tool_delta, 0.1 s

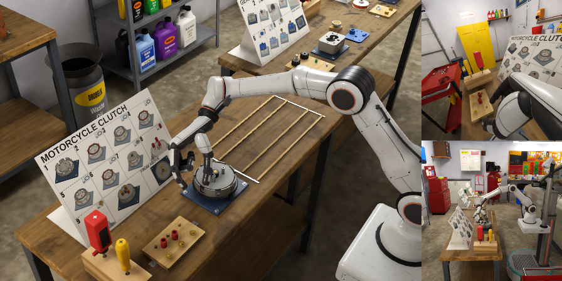R -44 988 984, 18 69 -70, -97 0 -25, 25, tips 21 34 176, 21 98 178, 9 62 105, -14 57 94, -31 56 85. Base. Camera 1108, 0 65 76, 100 0 0

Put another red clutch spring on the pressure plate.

R511535537492507506501t500500500i500500500m500500499r500500500l500500500 B500500500
